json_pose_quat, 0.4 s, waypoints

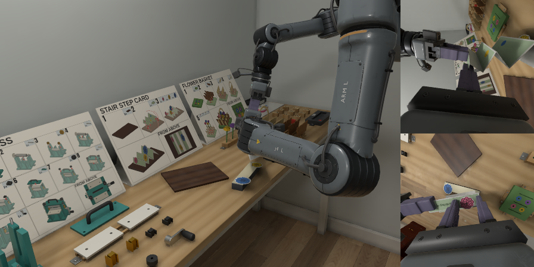R 454 -74 1013, 9 28 -96, 53 -82 -19, 41. L 421 7 1022, 53 -83 -19, 9 28 -96, 0. Base. Camera -124 979 1396, 57 -74 -35, -80 -60 -3
{"right": {"position": [0.454, -0.074, 1.013], "rotation": [0.124, -0.952, -0.269, -0.083], "gripper": 0.041}, "left": {"position": [0.421, 0.007, 1.022], "rotation": [0.247, -0.130, 0.762, -0.585], "gripper": 0.000}, "base": [0.000, 0.000, 0.000]}

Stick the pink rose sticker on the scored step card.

{"right": {"position": [0.454, -0.075, 1.017], "gripper": 0.037}, "left": {"rotation": [0.247, -0.129, 0.760, -0.587]}}
